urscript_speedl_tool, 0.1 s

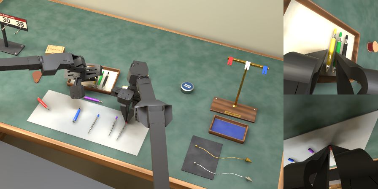R 19 1205 1044, -16 90 -40, 93 0 -36, 5. L -114 1204 1244, 40 82 41, 91 -35 -21, 17. Camera 1220, 4 72 70, 100 -6 0

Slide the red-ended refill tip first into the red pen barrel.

speedl(in_tool([0.000, 0.000, 0.000, 0.00, 0.00, 0.00]), a=5) # right
rq_move(253) # right
speedl(in_tool([-0.003, -0.009, -0.005, 0.02, -0.03, -0.02]), a=5) # left
rq_move(188) # left
